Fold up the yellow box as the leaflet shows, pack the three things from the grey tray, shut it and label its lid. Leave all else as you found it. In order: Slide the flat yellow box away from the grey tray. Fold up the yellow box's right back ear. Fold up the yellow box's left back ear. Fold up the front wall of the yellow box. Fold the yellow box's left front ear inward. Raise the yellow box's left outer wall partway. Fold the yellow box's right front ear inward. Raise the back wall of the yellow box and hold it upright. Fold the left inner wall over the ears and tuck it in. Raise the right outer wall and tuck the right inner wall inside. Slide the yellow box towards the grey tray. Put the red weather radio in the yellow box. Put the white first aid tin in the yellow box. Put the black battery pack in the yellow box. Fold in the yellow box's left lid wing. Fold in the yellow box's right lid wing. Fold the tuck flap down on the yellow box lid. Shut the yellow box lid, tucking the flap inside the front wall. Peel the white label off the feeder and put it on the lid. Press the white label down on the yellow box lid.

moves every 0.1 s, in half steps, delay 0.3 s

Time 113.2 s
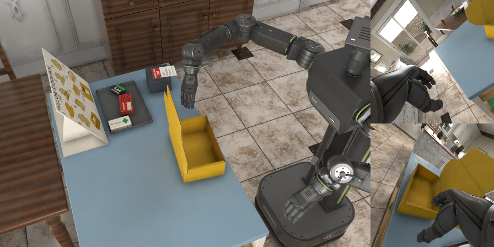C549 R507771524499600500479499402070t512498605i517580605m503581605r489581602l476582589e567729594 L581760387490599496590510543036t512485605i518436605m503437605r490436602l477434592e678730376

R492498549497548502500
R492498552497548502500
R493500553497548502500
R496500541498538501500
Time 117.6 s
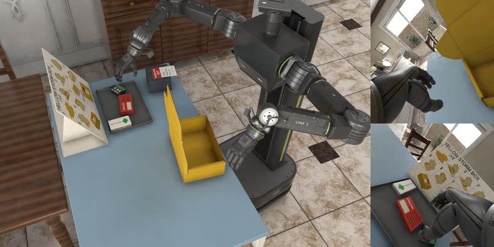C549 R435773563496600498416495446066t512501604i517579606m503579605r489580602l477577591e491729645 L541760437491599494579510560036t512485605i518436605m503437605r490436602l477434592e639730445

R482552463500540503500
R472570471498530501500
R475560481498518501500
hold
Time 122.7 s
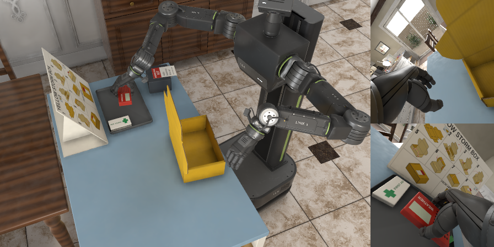C549 R430788552493600498402493481053t513506605i518571605m503572605r489572602l477573592e483732628 L541760437491599494579510560036t512485605i518436605m503437605r490436602l477434592e639730445

R625464482e508442494
R631476477502502499500e507426477
R632484474t499523497i499488499m501493499e508416461
R634488470502500499500e510410441
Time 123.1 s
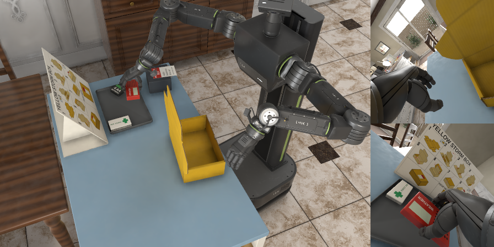C549 R442778551493600498402492481053t513506605i518571605m503572605r489572602l477573592e485727631 L541760437491599494579510560036t512485605i518436605m503437605r490436602l477434592e639730446

R630490462502498499500e514402421
R629492454502496499500e523398399
R623492443502494499500e535394379
R615494433502492499500e548400369
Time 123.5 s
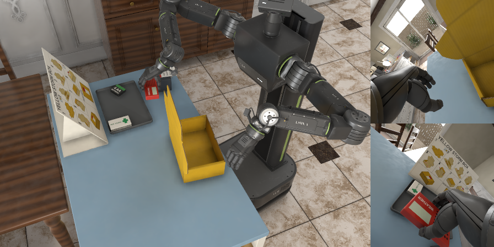C549 R464775547492600498402492482053t513506605i517571605m504572605r489572602l477573592e486714626 L541760437491599494579510560036t512485605i518436605m503437605r490436602l477434592e639730445

R602494419502490499500e558416362
R589496406502488499500e559440364
R572496391500488497500e548470372
R559498384499488498500e538496382
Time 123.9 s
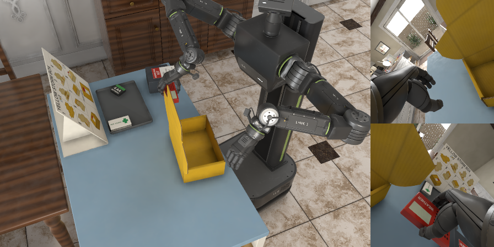C549 R485774538492600498403492479053t513506605i517571605m504572605r489572602l477573592e491696608 L541760437491599494579510560036t512485605i518436605m503437605r490436602l477434592e639730445

R550500378499488498500e531514390
R543502376499490498500e532526394
R538502372499490498500e530536398
R532504372497492500500e516562407
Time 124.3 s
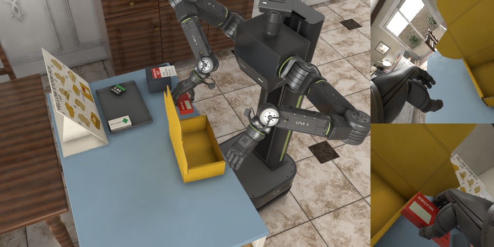C549 R499774520493600499404493473053t513506605i517571605m504572605r489572602l477573592e500689586 L541760436491599494579510560036t512485605i518436605m503437605r490436602l477434592e639730445

R526512371497492500500e500590412
R520526376e494618414
R513548386497496500500e496634420
R508572403e503640429
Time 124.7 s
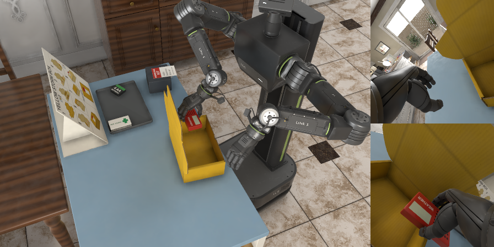C549 R505775499494600499406494467053t513506605i517571605m504572605r489572602l477573592e505694568 L541760436491599494579510560036t512485605i518436605m503437605r490436602l477434592e639730445

R503598435497498502500e502638448
R498612468497498502500e498626468
R497598492e496598485
R497570502e496568495
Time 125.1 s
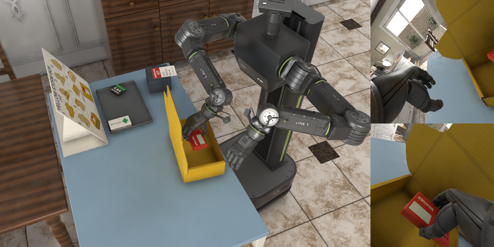C549 R509782478494600499406494465053t513506605i517571605m504572605r489572602l477573592e505715554 L541760436491599494579510560036t512485605i518436605m503437605r490436602l477434592e638730445

R498548504e497550500
R498536504
R500524503
R500512503
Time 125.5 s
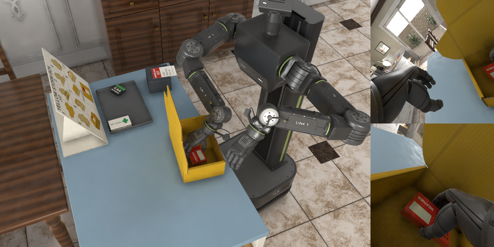C549 R508798474494600498407493464053t513506605i517571605m504572605r489572602l477573592e505732550 L541760436491599494579510560036t512485605i518436605m503437605r490436602l477434592e639730445

hold
hold
hold
Rt500512499i500494500m500496500r500498500l500501500
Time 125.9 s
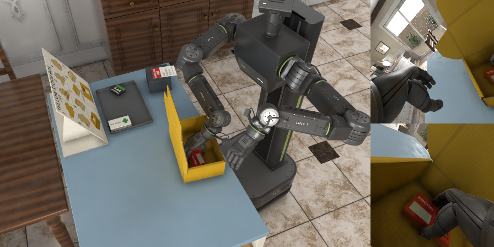C549 R508803474494600498407493464053t513506605i517571605m504572605r489572602l477573592e505737550 L541760436491599494579510560036t512485605i518436605m503437605r490436602l477434592e639730445

Rt501500500i500500501m500499500r500499500l500501500
Rt500499500i500501500m500501500r500501500
Rt500499500i500501500m500502500r500502500l500501500
Rt500499500i500502500m500502500r500503500l500502499
Rt500498500i500503500m500503500r500503500l500503499
Rt500495500i500505500m500505500r500506500l500505498
Rt500496500
Rr500503500
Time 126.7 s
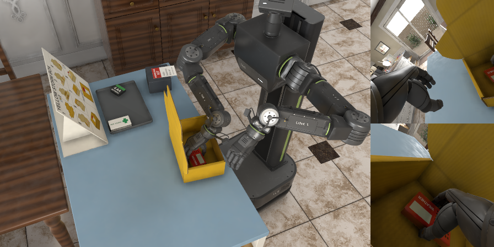C549 R508803474493600498407493464057t513504605i517574606m503574605r489574602l477575592e505737550 L541760436491599494579510560036t512485605i518436605m503437605r490436602l477434592e638730445

hold
R502474503l499503499e502482499
R504430505e501442502
R503388508e503402508
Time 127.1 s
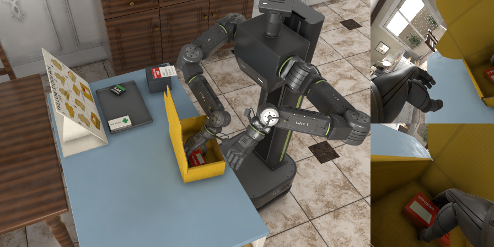C549 R508803474493600498407493464067t513499605i517579606m503579605r489579602l477577591e505737550 L541760436491599494579510560036t512485605i518436605m503437605r490436602l477434592e638730445

R504366512e508382514
R503376536503492500500e494392535
R498400570504478502500e469410567
R490432599508464504500e458410593
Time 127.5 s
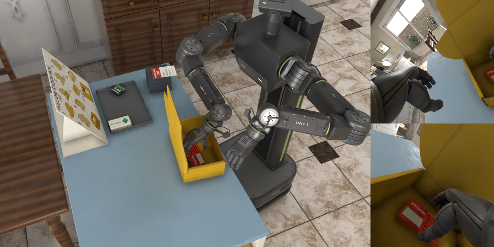C549 R508792474493600497407493464067t513499605i517579606m503579605r489579602l476580590e505729551 L541760436491599494579510560036t512485605i518436605m503437605r490436602l477434592e639730445

R485458615509456505500e465404605
R485478621511454507500e470416609
R486490619511454507500e466444613
R485496615511454507500e462468618
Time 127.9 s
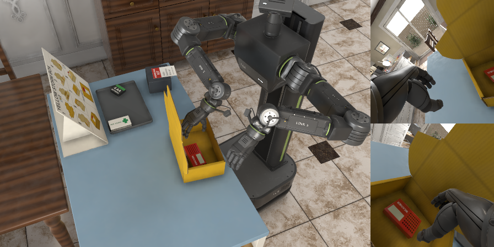C549 R507776485491600498413492452067t513499605i517579606m503579605r489579602l476580590e501712561 L541760436491599494579510560036t512485605i518436605m503437605r490436602l477434592e638730445

R482498610511452507500e462484621
R479500607511452507500e468492626
R480500604509452508500e475498628
R478502603508452507500e483504632
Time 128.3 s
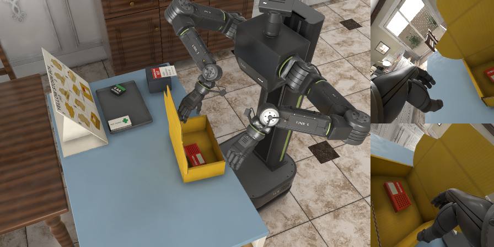C549 R504774505487599500429491430067t513499605i517579606m503579605r489579602l476580590e495700580 L541760436491599494579510560036t512485605i518436605m503437605r490436602l477434592e639730445

R479500600506452508500
R478500596506454508500e494524639
R477500591505454509500e499546642
R468502583505454509500e503566642
